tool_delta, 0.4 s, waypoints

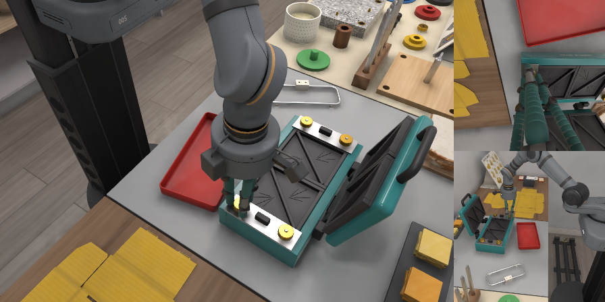R 30 558 346, 0 100 0, -16 0 99, 25. Base. Camera 647, 1 77 64, 100 -1 0

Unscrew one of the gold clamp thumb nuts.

R499500500500500392491 B500500500
